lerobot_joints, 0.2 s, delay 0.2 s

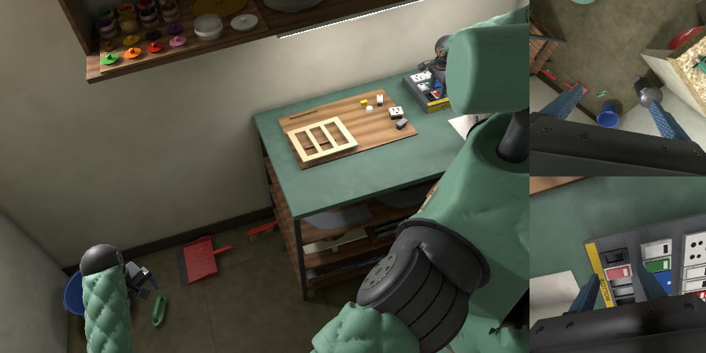R joints 13 91 -52 82 97 -51 113, 480 -895 895, 0 0 -100, 83 -55 0, 62. L joints 28 68 -30 112 72 -97 32, 649 498 1095, 0 0 -100, 0 100 0, 110. Torso joints 886. Base. Camera 16 539 2076, 49 -43 -76, -76 -64 -12
{"right_j1.pos": 12.7, "right_j2.pos": 90.8, "right_j3.pos": -52.4, "right_j4.pos": 82.4, "right_j5.pos": 97.0, "right_j6.pos": -50.6, "right_j7.pos": 113.1, "right_grip.pos": 56, "left_j1.pos": 28.1, "left_j2.pos": 67.8, "left_j3.pos": -30.3, "left_j4.pos": 112.5, "left_j5.pos": 71.8, "left_j6.pos": -96.9, "left_j7.pos": 32.2, "left_grip.pos": 100, "t1.pos": 886.5, "forward.pos": 0.0, "left.pos": 0.0, "turn_left.pos": 0.0}

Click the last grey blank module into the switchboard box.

{"right_j1.pos": 13.3, "right_j2.pos": 93.2, "right_j3.pos": -51.1, "right_j4.pos": 92.0, "right_j5.pos": 92.1, "right_j6.pos": -51.9, "right_j7.pos": 88.8, "right_grip.pos": 56, "left_j1.pos": 28.2, "left_j2.pos": 67.7, "left_j3.pos": -30.3, "left_j4.pos": 112.4, "left_j5.pos": 71.7, "left_j6.pos": -96.9, "left_j7.pos": 32.2, "left_grip.pos": 100, "t1.pos": 886.3, "forward.pos": 0.0, "left.pos": 0.0, "turn_left.pos": 0.0}
